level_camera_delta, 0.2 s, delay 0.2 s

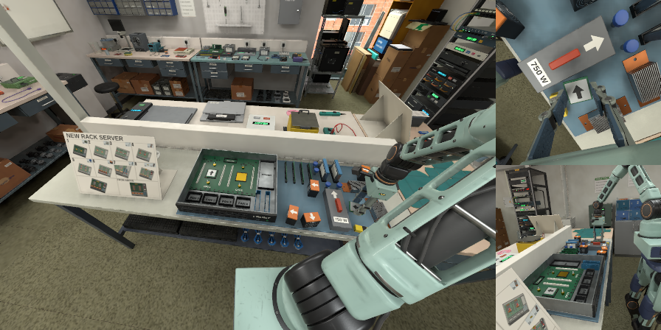R 455 611 343, 1 100 0, 34 -1 94, 48. Base. Head -1 47. Camera 697, 0 73 68, 100 0 0

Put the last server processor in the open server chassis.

R439462525499520500491 B500500500
